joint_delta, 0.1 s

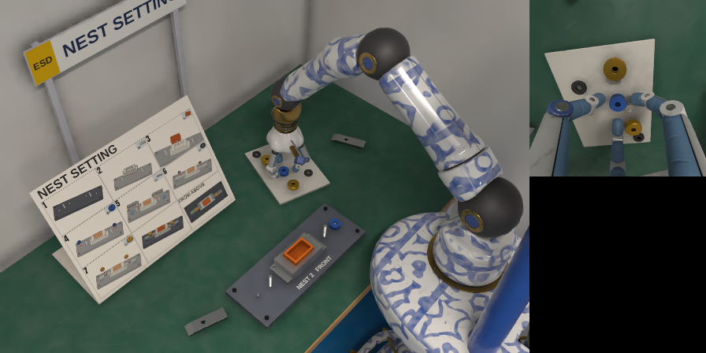R joints 7 53 5 89 -7 38 -32, 583 -31 35, 1 -1 -100, 83 56 1, 42, tips 0 -29 147, 25 15 147, -25 15 147. Torso joints 583. Base. Camera -119 784 1214, 45 -48 -75, -73 -68 0

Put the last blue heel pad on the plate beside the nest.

R499513498497499490501499t500500500i500500500m500500500 B500500500
